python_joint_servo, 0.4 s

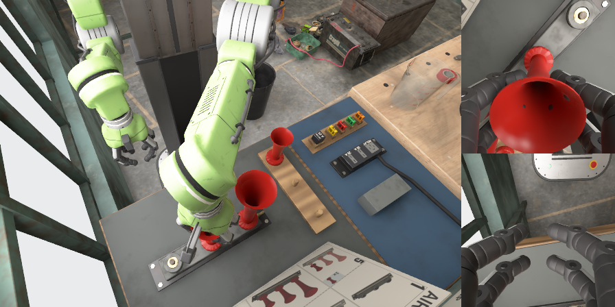R joints 0 -47 39 125 108 162 18, 260 -198 121, 0 0 -100, 0 100 0, 17, tips 18 -17 146, 18 17 146, -18 16 146, -18 -16 146. L joints -34 15 70 15 136 124 -140, 515 -90 172, 0 1 -100, -64 -77 -1, 21, tips 19 18 145, 18 -19 145, -18 -19 145, -18 18 145. Torso joints 828. Base. Camera 658 -114 715, -46 20 -86, 36 93 3
right.servo_j([-0.004, -0.816, 0.684, 2.183, 1.881, 2.824, 0.315])
right.gripper.move(0.017)
right.move_thumb(0.018, -0.017, 0.146)
right.move_index(0.018, 0.017, 0.146)
right.move_middle(-0.018, 0.016, 0.146)
right.move_ring(-0.018, -0.016, 0.146)
left.servo_j([-0.588, 0.253, 1.225, 0.263, 2.381, 2.163, -2.435])
left.gripper.move(0.021)
left.move_thumb(0.019, 0.018, 0.145)
left.move_index(0.018, -0.019, 0.145)
left.move_middle(-0.018, -0.019, 0.145)
left.move_ring(-0.018, 0.018, 0.145)
torso.move(0.828)
base.move(0.000, 0.000, 0.000)

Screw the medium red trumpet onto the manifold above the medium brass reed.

right.servo_j([-0.003, -0.815, 0.683, 2.183, 1.882, 2.823, 0.316])
right.move_thumb(0.018, -0.016, 0.147)
left.servo_j([-0.588, 0.254, 1.234, 0.243, 2.391, 2.147, -2.713])
left.gripper.move(0.027)
left.move_thumb(0.019, 0.023, 0.145)
left.move_index(0.018, -0.022, 0.146)
left.move_middle(-0.018, -0.022, 0.146)
left.move_ring(-0.018, 0.021, 0.145)
